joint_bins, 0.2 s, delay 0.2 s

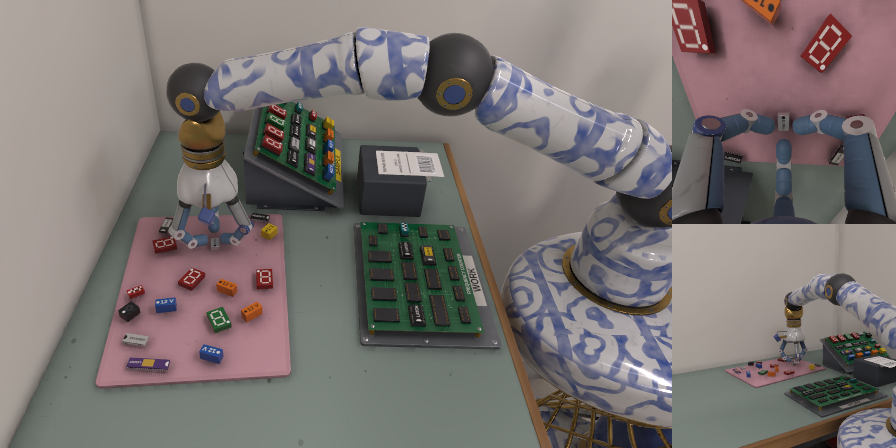R joints 3 60 -5 46 5 74 13, 687 -53 20, -1 0 -100, 94 -34 -1, 23, tips 0 -20 132, 16 10 132, -17 9 133. Torso joints 483. Base. Camera 524 604 594, -3 -78 -63, -100 0 6

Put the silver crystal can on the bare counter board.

128 129 128 128 128 128 128 42 128 128 128 128 128 128 128 128 128 128 128 128 128
